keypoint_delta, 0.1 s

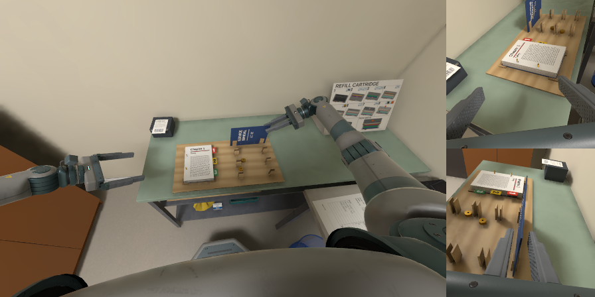R 237 601 588, -86 50 -9, -11 0 99, 26. L -370 572 336, 69 53 50, 59 0 -81, 128. Base. Head -8 53. Camera 737, 0 80 60, 100 0 0

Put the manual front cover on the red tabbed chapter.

R495505499499500500499500500 L500500500 B500500500
